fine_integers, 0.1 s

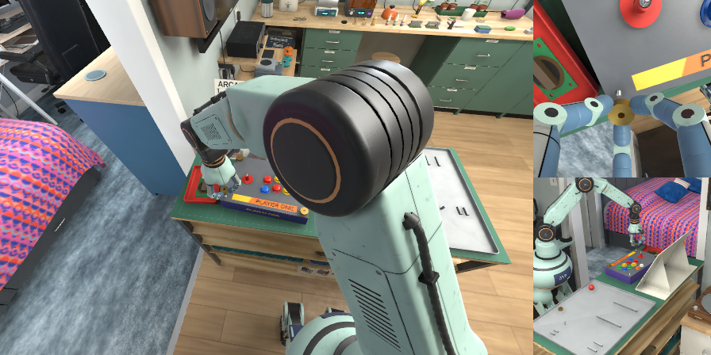R 359 398 109, 0 -1 -100, -82 -58 0, 20, tips 0 -18 145, 15 8 145, -16 9 145. Base. Camera 43 220 673, 56 7 -83, 13 -99 0
35904,39830,10891,27840,-14436,38,1950,0,-1828,14543,1472,842,14534,-1568,886,14539,0,0,0

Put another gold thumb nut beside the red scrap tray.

35897,40341,10876,28176,-13915,-24,454,0,-790,14087,227,109,13888,-251,109,13823,3,-1,0
